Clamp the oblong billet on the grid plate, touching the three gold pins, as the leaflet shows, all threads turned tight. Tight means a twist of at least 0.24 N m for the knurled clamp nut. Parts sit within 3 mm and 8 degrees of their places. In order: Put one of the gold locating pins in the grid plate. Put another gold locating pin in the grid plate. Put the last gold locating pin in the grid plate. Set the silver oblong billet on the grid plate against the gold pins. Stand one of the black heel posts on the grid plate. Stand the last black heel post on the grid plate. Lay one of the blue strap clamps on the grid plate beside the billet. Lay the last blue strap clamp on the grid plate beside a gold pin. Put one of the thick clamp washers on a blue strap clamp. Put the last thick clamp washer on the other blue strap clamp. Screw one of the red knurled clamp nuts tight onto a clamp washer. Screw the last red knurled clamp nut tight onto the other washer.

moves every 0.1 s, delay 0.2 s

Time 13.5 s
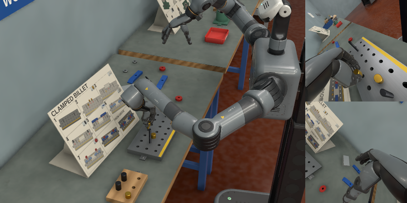C535 R527719687500600500402500519096t517487622i529606624m506607625r482607621e602706747 L494780611501600502456502410013t517467623i525438624m506437624r486443621e544732530

L500507499501500498500
L500509499501500498500
L500509500
L500509500e500499500
L500509500
L500506500
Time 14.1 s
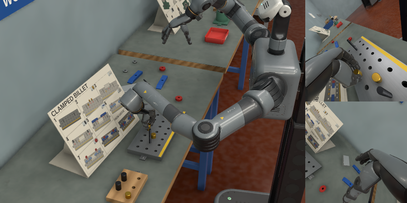C535 R527719687500600500402500519096t517487622i529606624m506607625r482607621e602706747 L494784611504600503456504410013t517467623i525438624m506437624r487443621e544734531

hold
Lt503481493i499513495m500507497
hold
Lt502485496i499510497m500506498
L500500500t501495499i500503499m500502499
L500499500t500501500i500499500m500499500r500499500
Lt500501500i500499500m500499500r500498500
L500497500t500502500i500498500m500498500r500497500
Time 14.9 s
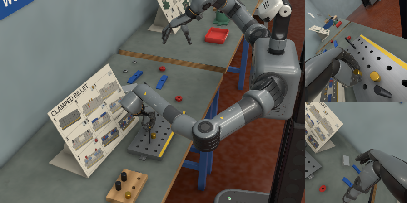C535 R527719687500600500402500519096t517487622i529606624m506607625r482607621e602706747 L494786611503600503456504410014t516468623i525438625m506437624r486443621e544733531

L500491500t500502500i500498500m500498500r500497500
L500483499t501506500i501494500m500494500r499493500
L499471493500497500500t500510500i501491500m500492500r499491500
L498463485500494500500r499490500
L496466471500490500500r499491500
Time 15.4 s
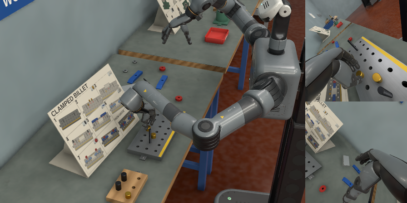C535 R527719687500600500402500519096t517487622i529606624m506607625r482607621e602706747 L494781610503600503457504410024t517473623i525433625m506432625r486437621e544732531

L495475459499486500500
L493484452499483500500e526482470
L492490450500482500500e525482474
L492496451500482500500e527485476
L492499451500482500500e527486479
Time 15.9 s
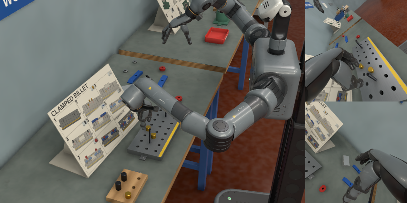C535 R527719687500600500402500519096t517487622i529606624m506607625r482607621e602706747 L491766591502600502480503402037t516480623i526427625m506426625r485426621e553723519

L492500451499483500500
L492501451499483500500
L492502451500482500500
L491501451500482500500
L491501451499482500500
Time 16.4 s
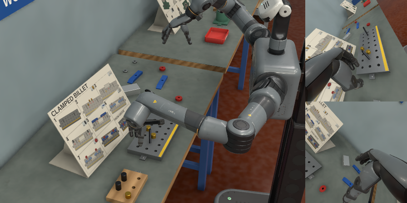C535 R527719687500600500402500519096t517487622i529606624m506607625r482607621e602706747 L486766564501600502514502401037t516480623i526427625m506426625r485426621e567715508

L492501451499483500500
L492502451499483500500
L492502451499482500500
L492504451499482500500e507492498
L492509453499483500500e504495499
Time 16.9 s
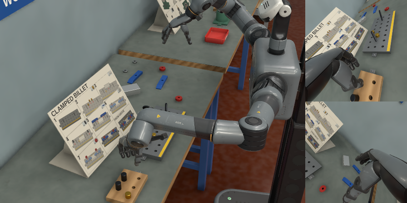C535 R527719687500600500402500519096t517487622i529606624m506607625r482607621e602706747 L481767536500600502546501411037t516480623i526427625m506426625r485426621e575710504

L492518459499485500500
L494527467500488500500
L496526481500493500500
L499520493
L500510500
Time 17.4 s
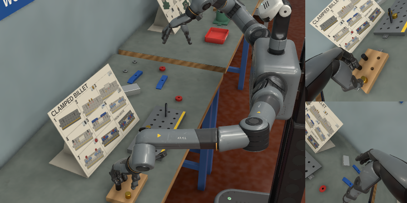C535 R527719687500600500402500519096t517487622i529606624m506607625r482607621e602706747 L477776514501600501569501428037t516480623i526427625m506426625r485426621e577710503

hold
hold
hold
R494505500500503500500t500502501i500498501m500497500r500497500 L500508499499500500500t501497500i500503500m500503500r500503500
R487512502500507500500t500508502i499492501m500492500r501492500 L501516499t501492500i499508500m500508500r501509500
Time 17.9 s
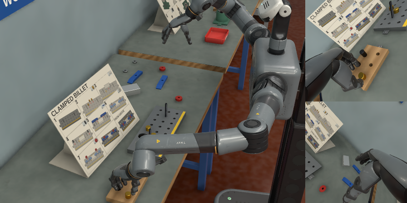C535 R527719687500600500402500519096t517487622i529606624m506607625r482607621e602706747 L477780514500600501569500428037t516480623i526427625m506426625r485426621e576712503

R476522504500511500500t500511501i499489501m500488500r501488500 L500518499t500488500i499512500m500512500r501513500
R467529504500515500500t500508501i499494500m500489500r501490500 L499514500i499510500m500507500r501506500
R463533504500518500500t500505500i500496500m500495500r500495500 L500508500t500493499i500504499m500502499r500505499
R462534505500519501500t500504500i500497500r500498500 Lt502483494i499509496m500504497r500503500
R461535505501519501500t500515501i499491501m500497500r500499500 Lt504472489i499515494m500507497
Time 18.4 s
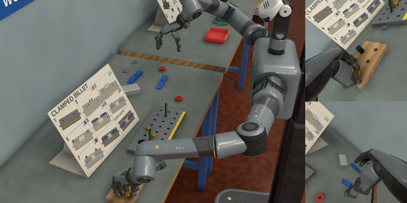C535 R516729689501600500407501538081t517498624i528596625m506595625r483595621e595709745 L477786513500600500569500428017t516470623i525437625m506437625r486437621e576715503

R461534505501519501500t500503500i500498500m500499500 L500499500t504473489i499516494m500508497
R461535505500519501500t500498500 L500493500t504474489i499518494m500510497r500502500
R462535505500519501500 L500484502t504473488i498519493m500512496r500503500
R462534505501519501500 L502472510500501500500i498520493
R462534506501519501500 L504464520500503500500t505472487i498520492
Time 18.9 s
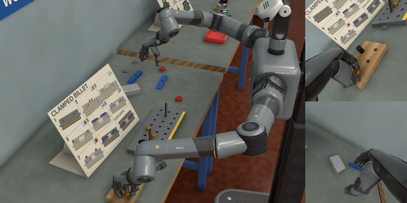C535 R495749692501600500427501568073t517503624i528592625m506593625r483593621e579716736 L477785513500600500569500428013t516466622i525437624m506436624r486440621e576714503

R462536505500519501500 L507468533500505500500
R462538505500519501500 L509477543500507500500t506475489i499517493
R466540505500516501500e476507465 L509485549500508500500t506478491i499516494m500511496
R472541504500513501500e482510468 L509490550501509500500t506480492i499515494m500510496
R484533502501508501500e491512479 L510492551501509500500t505481493i499514495
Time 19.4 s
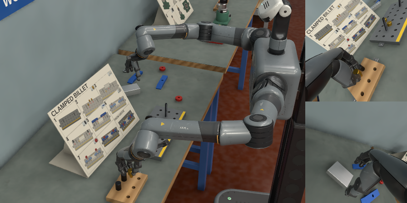C535 R474769695501600500455501589076t517500624i528592625m506593625r483593621e564722720 L480770530500600499563500422012t515466622i525438624m506436625r486442621e580707502

R495523500e497509491 L510492551501508500500t504482494m500509497
R500511501500501501500 L511492551501508500500i499513496m500508497
L511492551500508500500t503482494i499512496e490504503
R500500500 L510492551500508500500m500507497e488504504
L509493551501509500500t503483494i499511496
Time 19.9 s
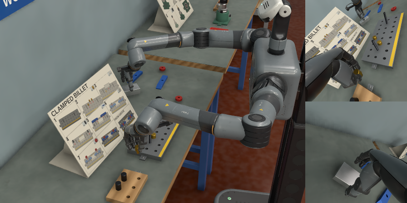C535 R469781696501600501464500593076t517500624i528592625m506593625r483593621e558727710 L486766558500600500550500413013t517467623i525438624m506437624r486442621e578707503

L510493550501509500500
R500500500 L510493550501508500500
L510493551501508500500t503481494i499512496
L510495552501509500500
L509498551501508500500t504480493m500508497
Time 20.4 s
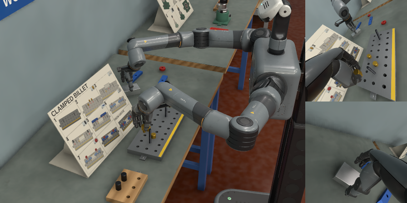C535 R468782696501600501464500593076t517500624i528592625m506593625r483593621e558727710 L491762585500600501535501406013t517467623i525438624m506437624r486442621e569712507

L509503550501508501500
L509510549501508501500t504481493m500507497e474514522
L509518545501507500500t503482494
L506530533500505500500
L504539519500503500500
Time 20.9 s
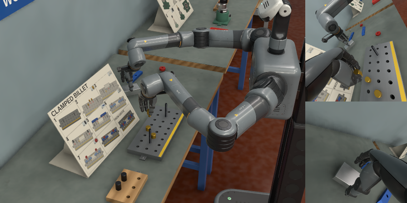C535 R468781696501600501464500593076t517500624i528592625m506593625r483593621e558726710 L497764613500600502520502402013t517467623i525438625m506437624r486442621e555721516

L502533508501502501500
L500521501t503483494i499511496
L500510499
hold
hold
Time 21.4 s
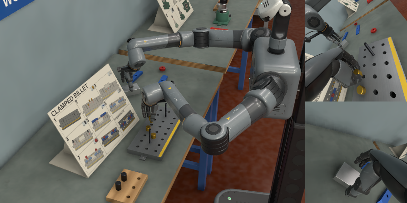C535 R468782696501600501464500593076t517500624i528592625m506593625r483593621e558726710 L498780621500600502515502401013t517467623i525438625m506437624r486442621e550729522

L500500500
hold
L501504500
L501507500499500499500
L500508500
L500509500
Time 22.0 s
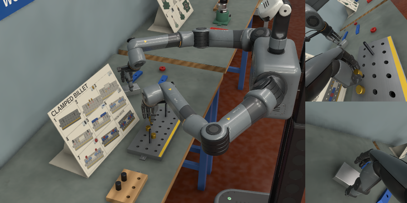C535 R468782696501600501464500593076t517500624i528592625m506593625r483593621e558726710 L498781620500600502515502401013t517467623i525438624m506437624r486442621e551730522

L500510500
L500509500
L500506500
hold
Lt503481493i499512496m500508497
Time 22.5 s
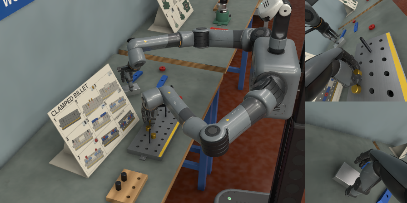C535 R468782696501600501464500593076t517500624i528592625m506593625r483593621e558726710 L498786620501600502515501401013t517467623i525438624m506437624r486442621e551732523

hold
R500502500t500501500i500497500m500497500r500498500 Lt502485495i499509497m500506498
R499508501500500501500t500507500i499492500m500492500r501492500 Lt501495499i500503499m500502499
R499515502t500510500i499488500m500488500r501488500 L500500499t500501500i500499500m500499500r500499500
R499517501t500510500i499488500m500488500r501488500 L500499499t500501500i500499500m500499500r500498500
R499514500t500510500i500495500m500495500r500495500 L500498500t500502500i500498500m500498500r500497500
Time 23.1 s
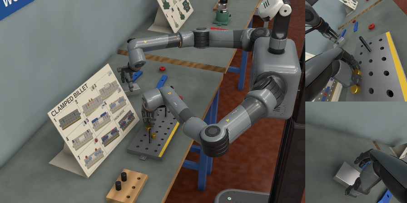C535 R468783697500600501464499593071t517502624i527589625m506590625r483591621e559727710 L498786620501600502515502401014t517468623i525438624m506437624r486442621e551732523

R500508500t500502500i500497500m500496500r500496500 L500492500t500502500i500498500m500498500r500497500
Rt500504500i500496500m500498500r501494500 L500483499t500506500i501494500m500494500r499493500
Rt501518498i499488499m500494499 L498472492500499500500t500510500i501491500m500491500r499491500e502485493
Rt502533493i498481496m500490497r500496499 L496465483500498500500m500493500r499490500e505478489
R501493499t503537491i498480496m500490497r500495499 L492469470500498500500r499491500
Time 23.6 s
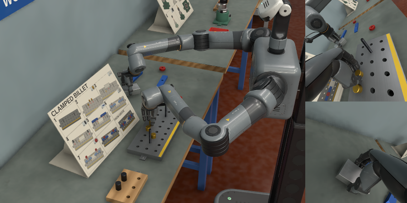C535 R468789697500600501464499593053t517510624i527580625m506580625r484580621e559729709 L498782620501600502515501401021t517471623i525434625m506434625r486438621e551731522

R503484496500499500500t503538490i498478495m500488497 L488477459500497500500i500499500
R508473484500495500500t503533492i498480496m500489498r500495499 L486486453500496500500
R515467470500492500500t502528494i499483497m500490498r500496499 L486492451500496500500
R520469461500489500500t502521497i499487498m500492499r500497500 L486496451499497499500
R522476456500488500500t501516498i499490499m500494499r500498500 L486498451499497499500
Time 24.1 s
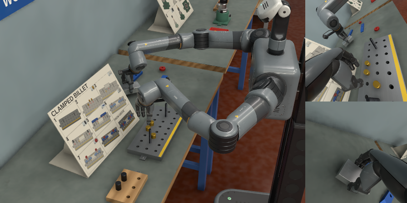C535 R470784694500600501461500592050t517512624i526578625m506579624r485579621e559728711 L492769603500600502521502402037t516480623i526427625m506427625r485426621e557721514

R523482454500487500500t501511499i499492499m500496499r500499500 L485499451500496500500
R524484453500487500500t501509499i500494499e497488497 L485498451500496500500e512490492
R525485453500487499500t501508500i500495500m500497500 L486498452499496500500
R524485453500487499500t501513499i500493499m500496499 L486498451499496500500
R524485454500487499500t501519498i499490499m500495499r500498500 L486499451500496500500
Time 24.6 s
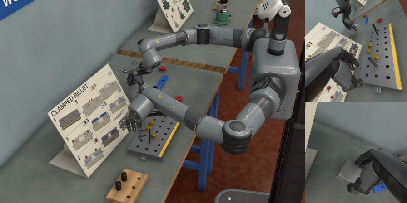C535 R481772670499600501441499581051t517510624i526578625m506579625r485579621e559722713 L484767576500600502527502404037t516480623i526427625m506427625r485426621e565717508

R524485454500487499500t501524497i499487498m500493499 L485498451500496500500
R524486453499486499500 L485498452499496500500
R524487453499486500500i499487498m500492499r500497500e492487482 L486499452499497500500e498502502
R525488452500487500500t501521497i499488498m500493498e492485479 L486500452499497500500e491502505
R524492453500487500500t501519497i499489498r500498499 L486504453499496500500
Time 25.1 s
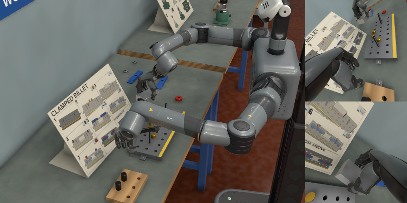C535 R493765644500600501423500564051t517511624i526578625m506579625r485579621e556719706 L475767549500600501535501406037t516480623i526427625m506427625r485426621e567716507

R524500453500487499500t501517498m500494498 L487514458500496500500
R523508455500487499500i499490499 L489521466500497500500
R518522465500490500500t501517498i499491499m500495499r500499500 L494523481
R512532477499494500500 L498518494
R507531490499497500500 L500509500
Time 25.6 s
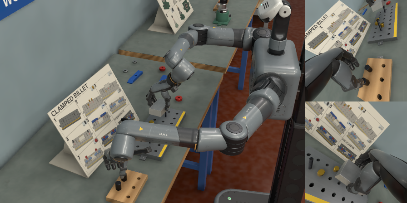C535 R506764618500600501409500542051t517510624i526578625m506578625r485578621e552715694 L468772525500600501540501408037t516480623i526427625m506427625r485426621e561720511

R502521498e501515498
R500509501e501510501 L501499501
Re500501500
hold
hold
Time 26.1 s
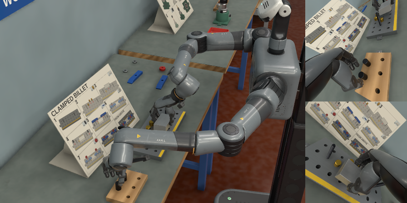C535 R509777612500600501407500537051t517511624i526578625m506578625r485579621e551722689 L467777524500600501540501409037t516480623i526427625m506427625r485426621e560722512

hold
hold
R501498501 L501499501
L501499501
hold
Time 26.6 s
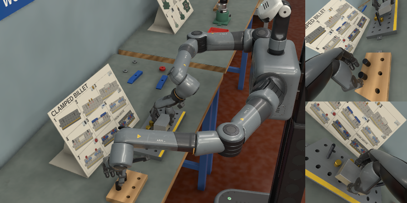C535 R509777612500600501407500537051t517511624i526578625m506578625r485579621e551722690 L467777524500600501540501409037t516480623i526427625m506427625r485426621e560722512

hold
R499504500505499499500
R497509498509499499500
R497511496508500499500
R499509496504500500500
R499505497
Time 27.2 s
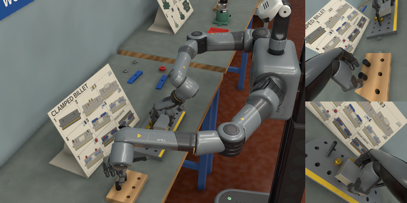C535 R508780612501600507407498536051t517511624i526578625m506578625r485579621e551721686 L467777524500600501540500409037t516480623i526427625m506427625r485426621e561722512

R499502497
hold
R500499498t503517499m500494499
hold
hold
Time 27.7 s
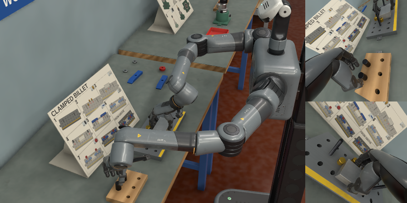C535 R507783611501599511407497536051t516511624i526578625m506578625r485579621e550722682 L467777524500600501540500409037t516480623i526427625m506427625r485426621e561722512

Rt502519498i499490499
R500499498t501510499i500495499m500497499
Rt499500500i500499500m500499500r500501500
R502498500499499503500t500499500i500501500m500501500
R504496503497499508500t500499500i500502500m500502500r500502500
R503496506497500510500t500498500i500502500m500503500r500503500
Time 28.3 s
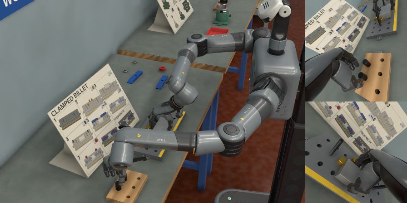C535 R507783611501599511407497536052t517510624i526578625m506578625r485579621e550722682 L467777524500600501540500409037t516480623i526427625m506427625r485426621e561722512

R500497508497500509500t500498500i500503500m500503500r500504500
R495498507498500506500t500495500i501507500m500507500r499506500
R491500506i501506500
R489501505m500504500
R490501504t500502500i500501500
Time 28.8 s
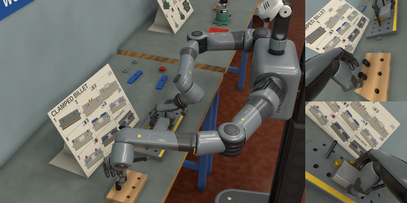C535 R507781613486599506408485536062t517504624i527583625m506583625r484583621e551721688 L468777524500600501541501409037t516480623i526427625m506427625r485426621e561722512

R493500502
R496500500t500504500
R498500499
R499500498t500504500
R502499498
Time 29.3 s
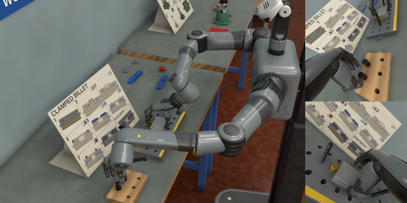C535 R503781614486599506408485536068t517503624i527587625m506587625r484586621e551721688 L467777524500600501540501409037t516480623i526427625m506427625r485426621e561722512

R506498498t501503500
R507493498e500499499
R506485498e500497500
R504483499t500501500
R501486499
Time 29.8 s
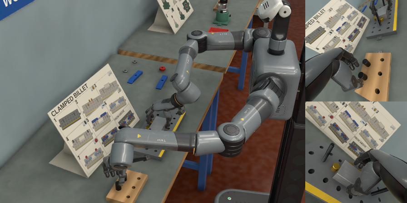C535 R504780613486599506408485536064t517506623i527587625m506587625r484586621e551720688 L467777524500600501540501409037t516480623i526427625m506427625r485426621e561722512

R500492500
hold
hold
hold
hold
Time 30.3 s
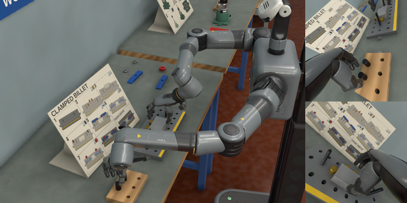C535 R505774613486599506408485536063t517507623i527587625m506587625r484586621e551718688 L467777524500600501540501409037t516480623i526427625m506427625r485426621e561722512

hold
R500500499
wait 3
R500492501t500505500i500496500m500495500r500495500 L500508500499500500500t500495501i499505500m500506500r501506500
R499484504 L499517500t500489501i499511500m500511500r501512500
R496480519t500505500i500496500m500495500r500495500 L499519500t500488500i499512500m500512500r501512500
R491481535500500499500t500505500i500496500m500495500r500495500 L500515500t501496499i500503499m500501499r501506499
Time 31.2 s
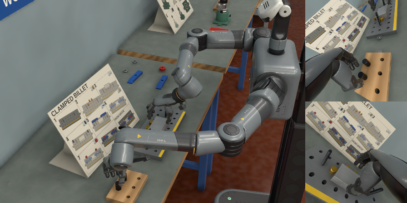C535 R505773613486599506408485536062t517508623i527586625m506586625r484586621e551718688 L467778524500600500541500409035t516479623i526428625m506428625r485427621e561723512

R488488547499501498500t500504500i500496500e510495541 L500508501t502485495i499508497m500504498r500505499
R488498552t500501500i500499500m500499500e513501543 Lt503476491i499514495m500506497
R487504553500501498500t500509499i500495499m500497499e516503542 Lt503471488i499517494m500509497
R487505552500502498500t500501500i500498500m500499500e519501539 L500499500t503479492i499514496m500507498
R487505552499502498500t500507499i500495499m500497499 L500492500t503479492i499514495m500508497r500501500
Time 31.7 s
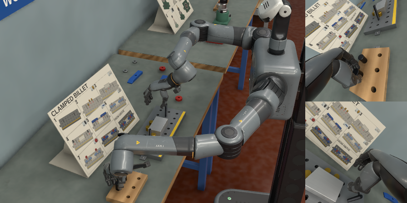C535 R501766632488599505408487537049t517514624i527580625m506579625r485578621e555714705 L467785524500600500540500409014t517467622i525437624m506437624r486440621e560726513

R487505553t500497500i500501500m500501500 L501482501t504479492i499515495
R487505553499501498500i500501500m500501500 L505469508500499500500t504478491m500509496
R487504553499502498500 L509460517t504476491i499517494m500510496r500502500
R488504553499502498500 L515466530501499500500t504475490m500511496
R487504553 L519478542501498501500t505472488i498519493m500512496
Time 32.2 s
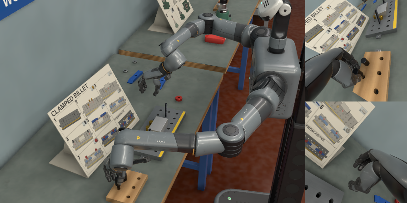C535 R494769661492600504408491539044t517517623i526577624m506578624r485578621e567714725 L468777525500600500541500409013t516466622i525437624m506436624r486441621e561722511

R486505553500501499500 L523490548501498500500
R487505552499502498500 L523496550502498500500t505473488i499518493
R487504552499502498500 L523500550502498500500t505475490i499517494m500510496e515484495
R487505552 L523501549502498501500t505477491i499515494
R487505552499501499500 L523501549502498501500t505479492i499514495m500509496
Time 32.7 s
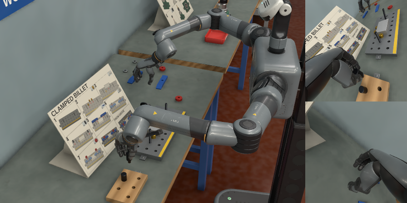C535 R487772690495600503409494542046t517516623i526578625m506578625r485578621e579713736 L478767547500600501544501410012t516466622i525438624m506437625r487443620e572713505

R487504553499502498500 L523503549502498501500t504481493i499513495
R487505552 L520513545502498500500t504482494i499512496m500508497
R487508551499501499500 L517521538502498500500t503483494
R488515547499501499500 L510523522m500507497
R490521540500501499500 L503519508
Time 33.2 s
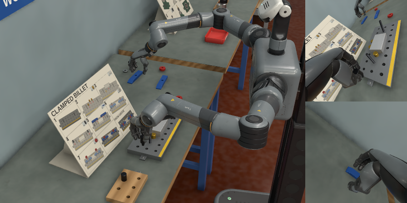C535 R481774719499600502410498544046t517516623i526578625m506578625r485578621e586715741 L491770574498600504548504412013t517467623i525438624m506437624r487443620e576709504

R494523523500501499500 L500511501
R498519507 Lt503481494i499513496m500508497
R500511501
Lt503480493
L501499500
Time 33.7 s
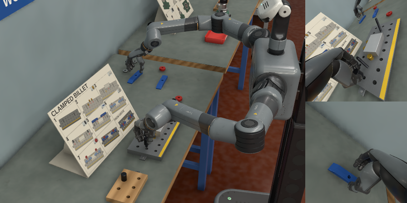C535 R477784736501600500411501545046t517516623i526578625m506578625r485578621e585720740 L493778580498600505549505413013t517467623i525438624m506438624r487443620e574712504

Lt503482494i499512496m500507497
Lt503483495i499511496
Lt503484495
L500500499t503485495i499510496
Lm500506497
